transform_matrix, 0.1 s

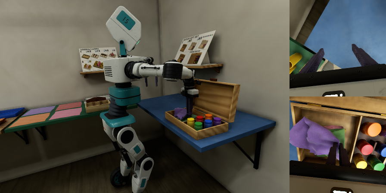R 324 -410 871, -1 0 -100, -22 -98 0, 10. L 446 219 977, 0 0 -100, 60 -80 0, 100. Base. Camera -398 -1081 1234, 49 84 -23, 85 -51 -8
right matrix: 0.976 -0.216 -0.011 0.324 -0.216 -0.976 -0.003 -0.410 -0.010 0.005 -1.000 0.871; gripper: 0.010
left matrix: 0.802 0.598 -0.001 0.446 0.598 -0.802 0.000 0.219 -0.001 0.000 -1.000 0.977; gripper: 0.100
base: 0.000 0.000 0.000

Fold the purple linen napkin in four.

right matrix: 0.976 -0.217 -0.009 0.324 -0.217 -0.976 -0.003 -0.412 -0.008 0.005 -1.000 0.869; gripper: 0.005
